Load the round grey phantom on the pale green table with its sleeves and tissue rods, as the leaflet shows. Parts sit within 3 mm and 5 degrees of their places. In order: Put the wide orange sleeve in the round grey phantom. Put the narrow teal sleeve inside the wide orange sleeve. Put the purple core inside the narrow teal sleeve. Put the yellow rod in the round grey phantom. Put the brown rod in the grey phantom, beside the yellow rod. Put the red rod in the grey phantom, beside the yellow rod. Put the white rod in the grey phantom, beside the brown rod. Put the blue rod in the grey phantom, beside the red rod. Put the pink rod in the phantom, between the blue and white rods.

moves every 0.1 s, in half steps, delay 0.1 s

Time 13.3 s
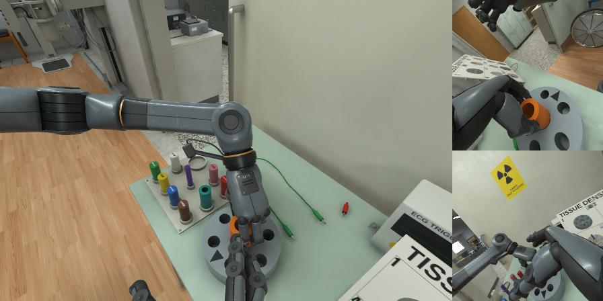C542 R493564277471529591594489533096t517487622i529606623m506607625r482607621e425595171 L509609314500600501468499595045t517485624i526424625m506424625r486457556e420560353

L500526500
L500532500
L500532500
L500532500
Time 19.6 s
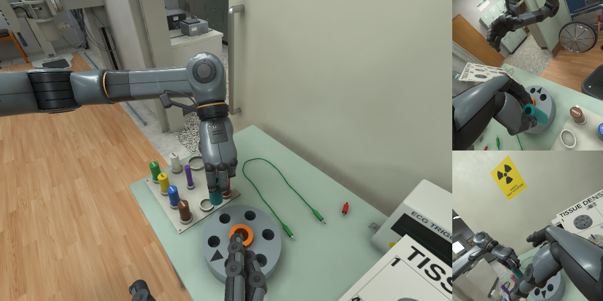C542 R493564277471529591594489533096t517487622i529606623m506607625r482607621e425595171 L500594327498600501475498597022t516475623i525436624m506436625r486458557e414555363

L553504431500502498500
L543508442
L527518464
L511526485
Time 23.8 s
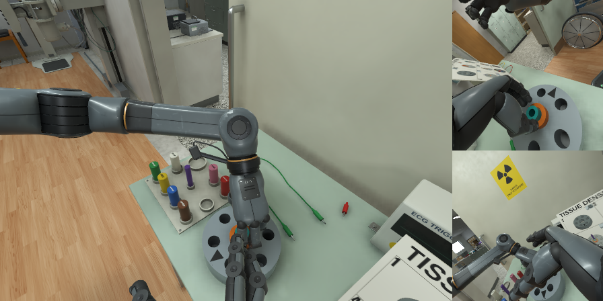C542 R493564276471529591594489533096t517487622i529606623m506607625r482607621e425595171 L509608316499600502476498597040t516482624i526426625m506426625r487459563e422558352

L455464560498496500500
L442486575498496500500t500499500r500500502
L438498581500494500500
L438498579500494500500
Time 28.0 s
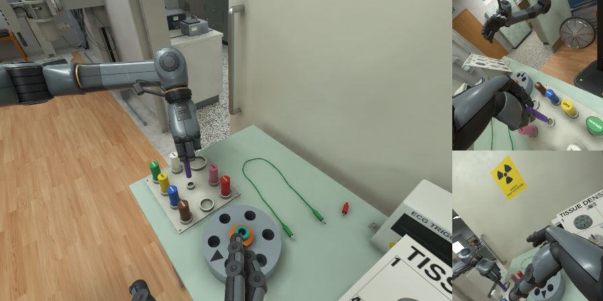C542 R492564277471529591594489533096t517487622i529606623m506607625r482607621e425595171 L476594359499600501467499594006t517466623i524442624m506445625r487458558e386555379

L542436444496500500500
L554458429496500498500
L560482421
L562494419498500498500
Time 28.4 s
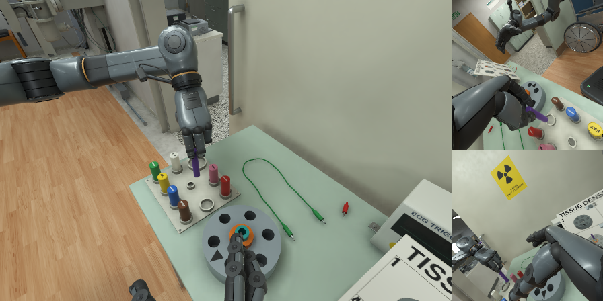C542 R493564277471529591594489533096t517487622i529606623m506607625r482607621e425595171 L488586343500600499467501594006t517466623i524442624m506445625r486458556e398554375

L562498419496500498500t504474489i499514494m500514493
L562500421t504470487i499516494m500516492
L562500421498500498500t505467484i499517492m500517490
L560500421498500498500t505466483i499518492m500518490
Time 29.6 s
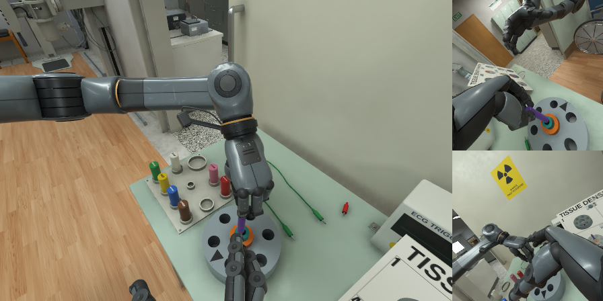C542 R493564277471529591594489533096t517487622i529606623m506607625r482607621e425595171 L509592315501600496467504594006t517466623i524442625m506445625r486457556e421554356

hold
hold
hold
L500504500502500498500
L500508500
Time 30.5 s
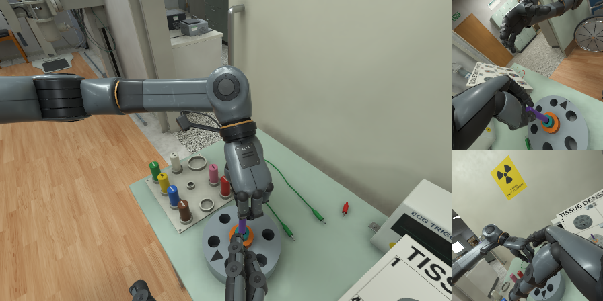C542 R493564277471529591594489533096t517487622i529606623m506607625r482607621e425595171 L510593315503600498467503594006t517466623i524442625m506445625r486457556e420555356

L500512500
L500518500
L500524500
L500530500
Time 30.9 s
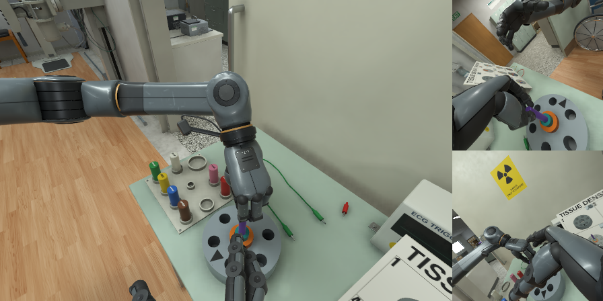C542 R493564277471529591594489533096t517487622i529606623m506607625r482607621e425595171 L510596315502600498467503594006t517466623i524442625m506445625r486457556e420556356

L500534500
L500534500
L500534500
L500534500
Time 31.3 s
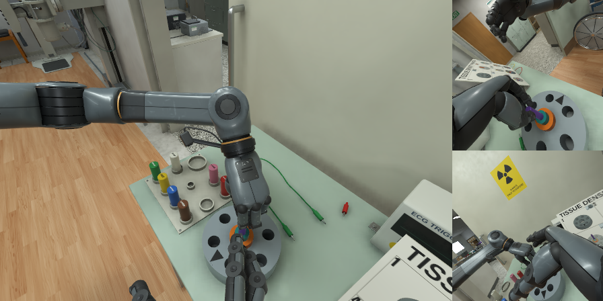C542 R493564277471529591594489533096t517487622i529606623m506607625r482607621e425595171 L510604315502600498467503594006t517466623i524442625m506445625r486457556e420559355

L498534500
L498532500
L500524500
L500516500
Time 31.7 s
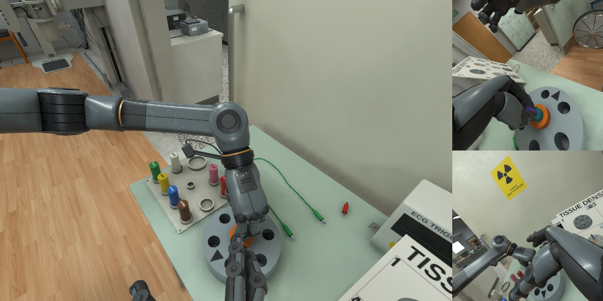C542 R493564277471529591594489533096t517487622i529606623m506607625r482607621e425595171 L509611315502600498467503594006t517466623i524442625m506445625r486457556e419562353

hold
hold
Lt504476490
hold
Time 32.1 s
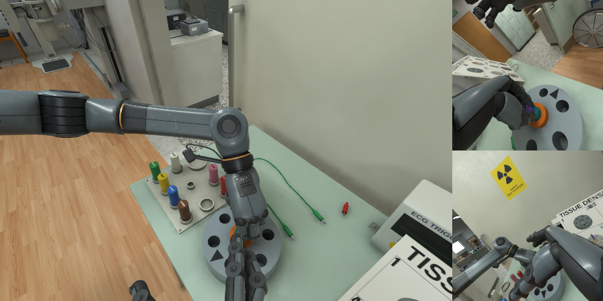C542 R493564277471529591594489533096t517487622i529606623m506607625r482607621e425595171 L509612315503600498467503594006t517466623i524442625m506445625r486457556e419562353

Lt502481493i499510496m500510495
Lt500494499i500504499m500503499
L500498500t500501500i500499500m500499500
Lt500501500i500499500m500499500
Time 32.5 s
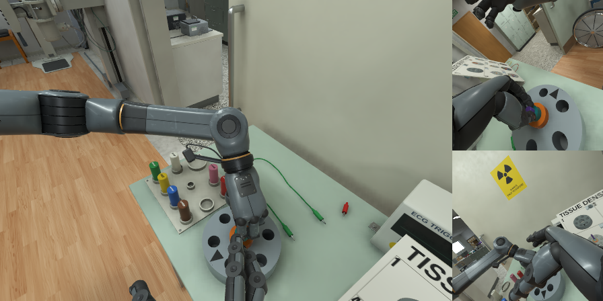C542 R493564277471529591594489533096t517487622i529606623m506607625r482607621e425595171 L509612315503600498467503594007t517467624i525442625m506445625r486457556e419562353

Lt500501500i500498500m500498500
L500494500t500502500i500498500m500498500
L500486500t500505499i501495499m500493499r500501502
L498468500t500510500i501489500m500486499r500501505
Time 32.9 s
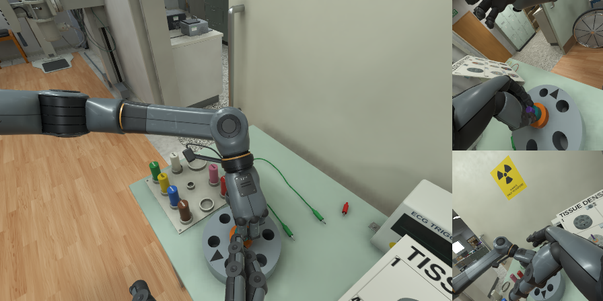C542 R493564277471529591594489533096t517487622i529606623m506607625r482607621e425595171 L510611315503600498467503594014t517470624i525438625m506440625r486457557e419561354

L490456505t500514500i501485500m500483499r500501505
L464458527503496494500t500513500i501487500m500486500r500501505e460500545
L436472549507492489500t500507500m500492500r500501505e421514569
L417486565511490483500r500501504e396512579
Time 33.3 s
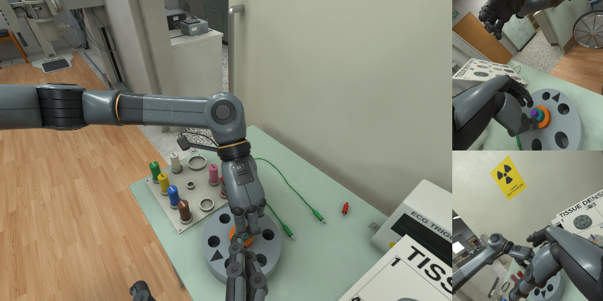C542 R493564276471528591594489533096t517487622i529606623m506607625r482607621e425595171 L503603320507600501465502593045t517484624i526422624m506423624r487459564e410561363

L411496568512488481500r500501503
L409500564514486479500
L409500562514484477500
L409500562514484477500
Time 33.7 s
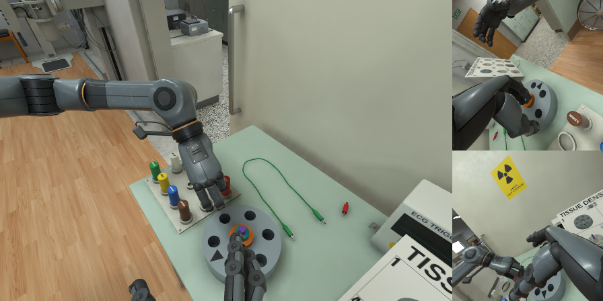C542 R493564277471529591594489533096t517487622i529606623m506607625r482607621e425594171 L486602333521597511456499590047t517485624i526422624m506421624r487460567e383561378

L411500562514486477500
L411500564514486479500
L413504563511488483500
L422516557507494489500
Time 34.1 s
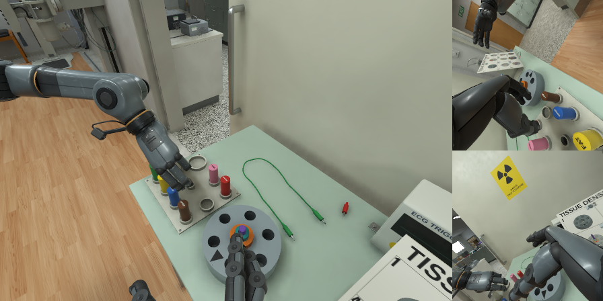C542 R493564277471529591594489533096t517487622i529606623m506607625r482607621e425594171 L467602348535591524446499584047t517485624i526422624m506421624r487460567e354551382

L436528547504498496500
L460536531502498500500
L483540515
L497530506
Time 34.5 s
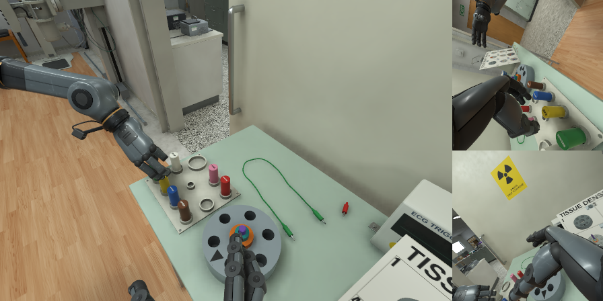C542 R492564277471529591594489533096t517487622i529606623m506607625r482607621e425594171 L456608356538589527444499583047t517485624i526422624m506421624r487460567e343548381

L500518502
hold
hold
hold
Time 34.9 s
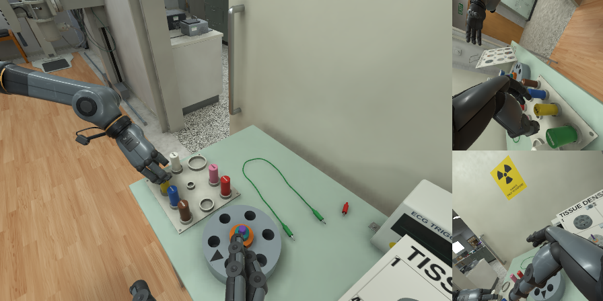C542 R493564277471529591594489533096t517487622i529606623m506607625r482607621e425594171 L456611357537589527444498583047t517485624i526422624m506421624r487460567e343549381

hold
hold
L498510498t500495500i500504500m500505500
L498520496
L498528498t500495500i500504500m500505500
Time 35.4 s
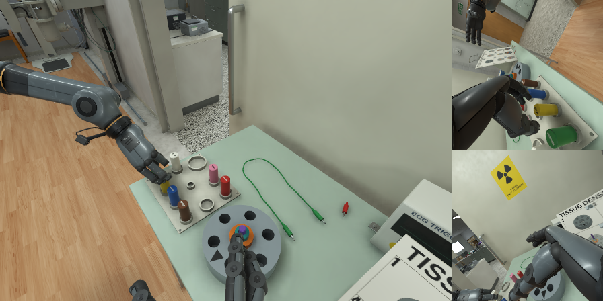C542 R493564277471529591594489533096t517487622i529606623m506607625r482607621e425594171 L455613356537589527444498583040t517482624i526424624m506425624r487460567e343550380

L500530500t500496500i500504500m500505500
L500524500498498500500t500496500i500504500m500505500
L500514500t500496500i500504500m500505500
L500504500500500500500t500496500i500504500m500505500
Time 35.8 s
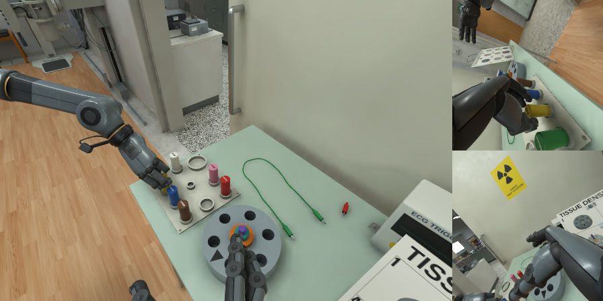C542 R493564277471529591594489533096t517487622i529606623m506607625r482607621e425594171 L455618356537589527443499582032t517478624i526429624m506430624r487460567e344553380

Lt500496500i500504500m500505500
Lt500495500i500504500m500505500
L500500500t500495500i500504500m500505500
Lt500501500i500504500m500500499
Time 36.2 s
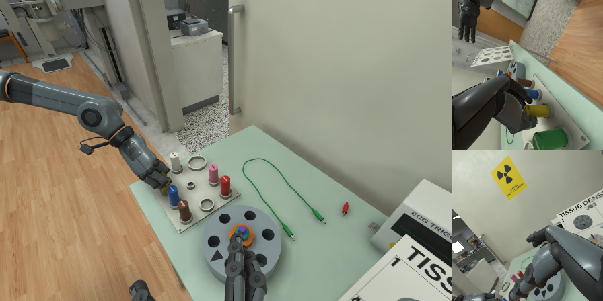C542 R493564277471529591594489533096t517487622i529606623m506607625r482607621e425594171 L455618356537589527443499582023t517474624i525434624m506435625r487460567e344553380

Li500504500m500499499
Lt500492498i500502499m500504498
Lt502477494i499507498m500511497r500500498
L500498500t502473492i499509497m500513496r500500497
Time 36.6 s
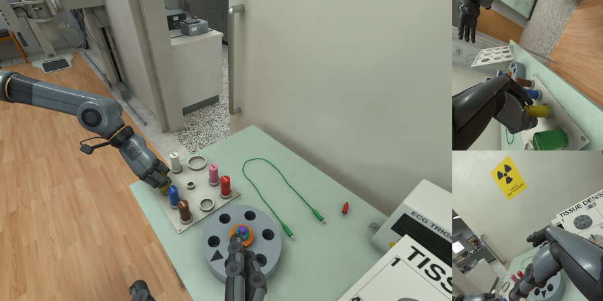C542 R493564277471529591594489533096t517487622i529606623m506607625r482607621e425594171 L455618356537589527443499582020t517472624i525436624m506436624r487460566e344553380

L500482500t503473490i499511496m500514494r500500497
L500462500i499512496r500500497
L506436496500498500500m500515493r500500497
L515418491500496500500m500515494r500500497
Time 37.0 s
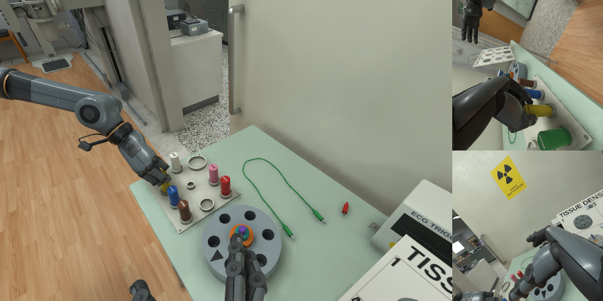C542 R493564277471529591594489533096t517487622i529606623m506607625r482607621e425594171 L455613356537589527443499582019t517471623i525436624m506436625r487460563e344548381

L539416481500494500500
L562428469498490502500r500500497
L585454461498488502500
L597478456498486500500t503473490i499512496m500516493r500499498
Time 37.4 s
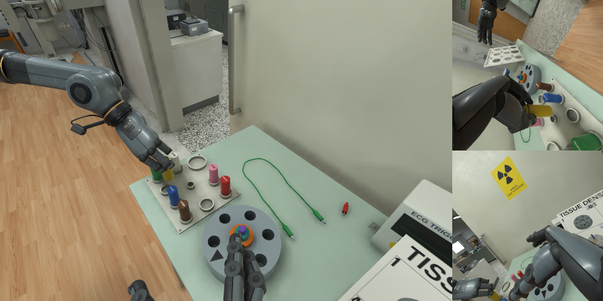C542 R492564277471529591594489533096t517487622i529606623m506607625r482607621e425594171 L465597352535589529438499579019t517471623i525436624m506436625r487460559e356548383

L601492454498486500500t503471489i499513495m500517492
L601496454500486500500t503468487i499515495m500519492r500499499
L598498452500486500500t504465484i499517494m500520490r500499499
L598500452498486500500r500499499
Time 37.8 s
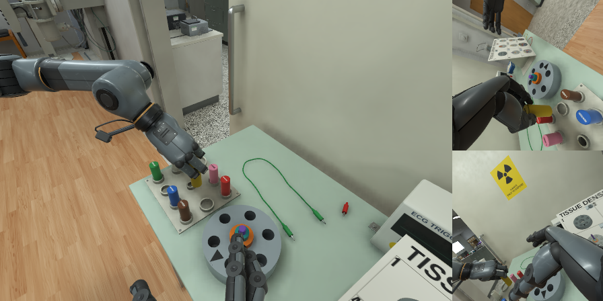C542 R493564277471529591594489533096t517487622i529606623m506607625r482607621e425594171 L487595342531590532431498572018t517471623i525436624m506436625r487458557e381556380

L599500454498488500500r500499499
L597504456498490500500t504465485
L585518459500494500500
L569534466
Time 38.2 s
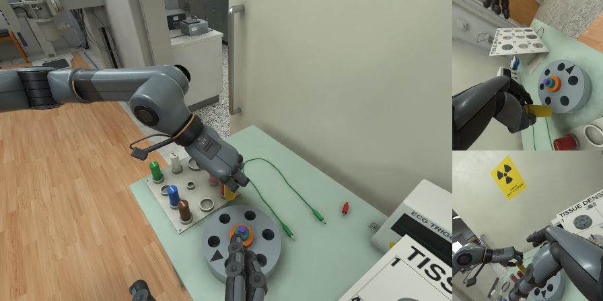C542 R493564277471529591594489533096t517487622i529606623m506607625r482607621e425594171 L508596332527590533425498566018t517471623i525437624m506436625r486457556e402559370

L541542483
L514542495
L500530502
L498518502
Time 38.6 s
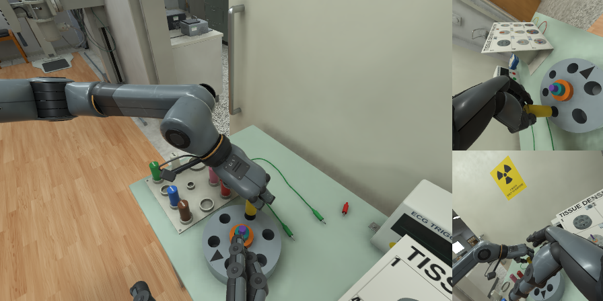C542 R493564276471529591594489533096t517487622i529606623m506607625r482607621e425594171 L515604328527590534425498566018t517471623i525437624m506436625r486457556e407562366

L498510500
hold
hold
hold
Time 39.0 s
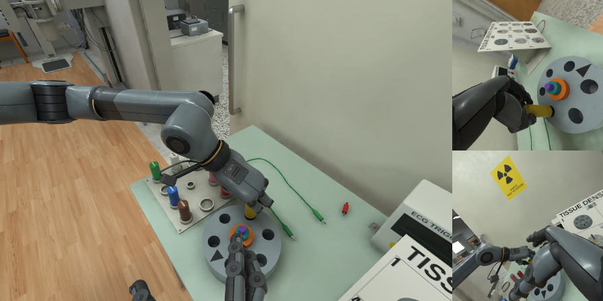C542 R493564277471529591594489533096t517487622i529606623m506607625r482607621e425594171 L515605328527590534425498566018t517471623i525437624m506436625r486457556e406562366

hold
L500504500500498498500
L500510500
L500512500500500498500
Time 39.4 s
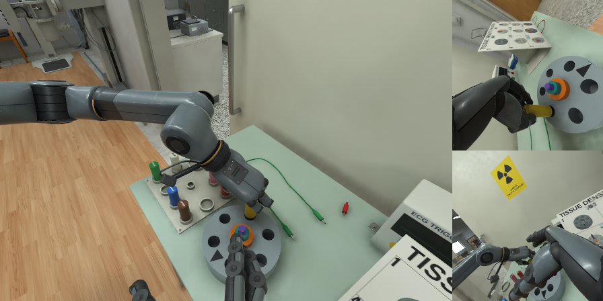C542 R493564277471529591594489533096t517487622i529606623m506607625r482607621e425594171 L515606328528590534424499565018t517471623i525437624m506436625r486457556e406563366

L500510500
L498512500
L498518500
L500526500
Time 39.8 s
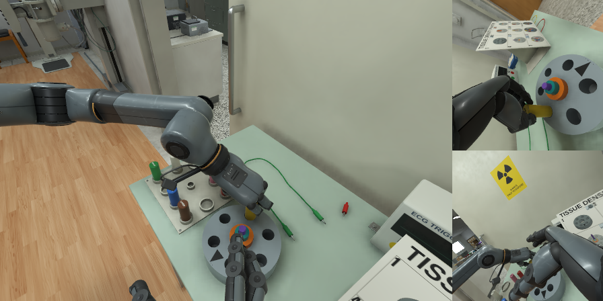C542 R493564277471529591594489533096t517487622i529606623m506607625r482607621e425594171 L515609328528590534424499565018t517471623i525437624m506436625r486457556e405564365

L502532500
L500534500
L500532500
L500524500
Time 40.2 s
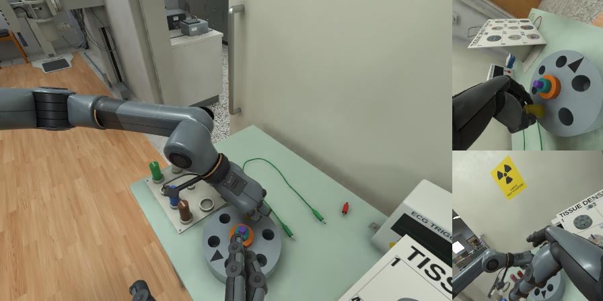C542 R493564277471529591594489533096t517487622i529606623m506607625r482607621e425594171 L515616328528590534424499565018t517471623i525437624m506436625r486457556e405567364

L500516500
L500508500t505465485i499516494m500521489
hold
hold
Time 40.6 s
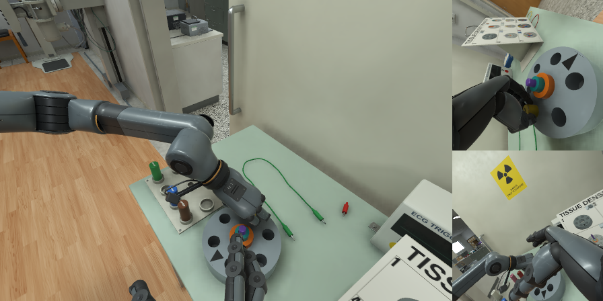C542 R493564277471529591594489533096t517487622i529606623m506607625r482607621e425594171 L515618328528590534424499565018t517471623i525437624m506436625r486457556e405568364

hold
Lt504473490i499512496m500516493
L500500502t501491498i500504499m500506498
Lt500501500i500499500m500499500
L500498500t500501500
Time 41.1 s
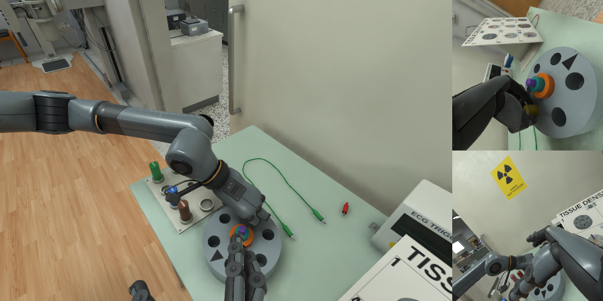C542 R493564277471529591594489533096t517487622i529606623m506607625r482607621e425594171 L515618328528590534424499565022t517473624i525435624m506435625r486457556e405568364

L500494500t500501500i500498500m500498500
L500488500t500501500i500498500m500498500
L500472500500502500500t500505499i501494500m500495499r500501502
L496460500500504500500t500510499i501489500m500490499r500501505
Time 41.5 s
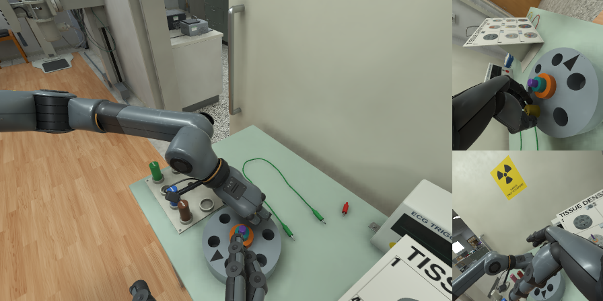C542 R493564277471529591594489533096t517487622i529606623m506607625r482607621e425594171 L515614328529590534425499566030t517477623i526431624m506430624r487458557e405567364

L478456504502516500500t500511500i501488500m500490500r500502506
L458460507502528500500t500507500i501493500r500502506
L449476510500534500500r500501505
L449490510500534500500
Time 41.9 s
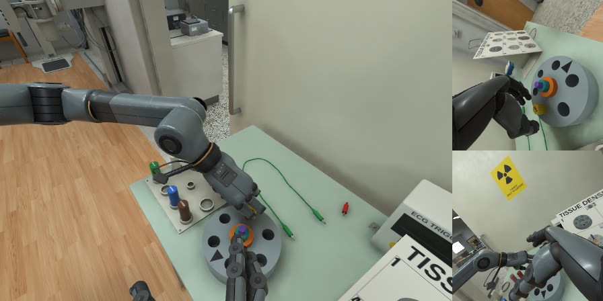C542 R493564277471529591594489533096t517487622i529606623m506607625r482607621e425594171 L508607329534589529437499578047t517485623i526422624m506422625r487460564e399564370

L450500508500534500500r500500502
L452502506500536500500
L452502508500536500500r500500501
L453500510500534498500
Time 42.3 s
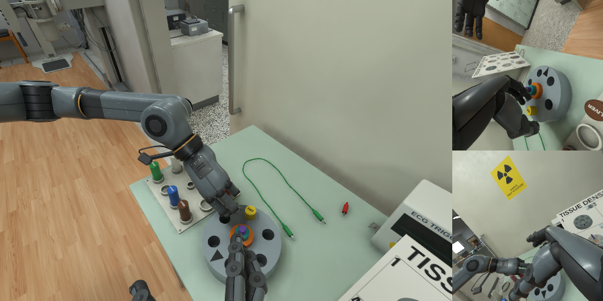C542 R493564277471529591594489533096t517487622i529606623m506607625r482607621e425594171 L498607331541589519460499591047t517485623i526422624m506422625r487460566e389566373

L452500508500536500500
L452500508500536500500
L449500508502534500500
L443500509502534500500
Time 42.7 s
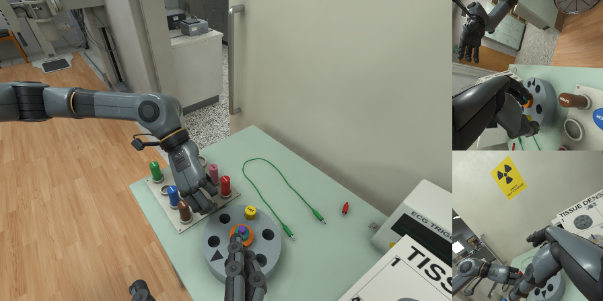C542 R493564277471529591594489533096t517487622i529606623m506607625r482607621e425594171 L485607332546589506488499599047t517485623i526422624m506422625r487460567e382567375

L437500509500528500500
L435504509500520500500
L450514508500512500500
L470524504
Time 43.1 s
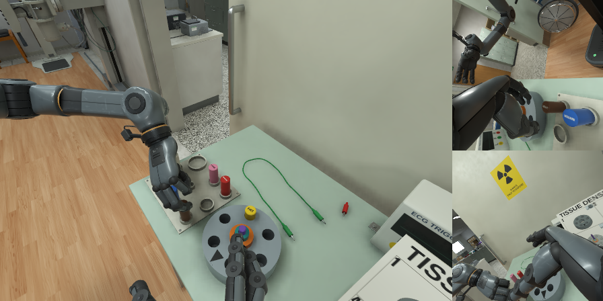C542 R492564277471529591594489533096t517487622i529606623m506607625r482607621e425594171 L474608334547588500501499600047t517485623i526422624m506422625r487460567e372566377

L488522501
L498514500
hold
hold
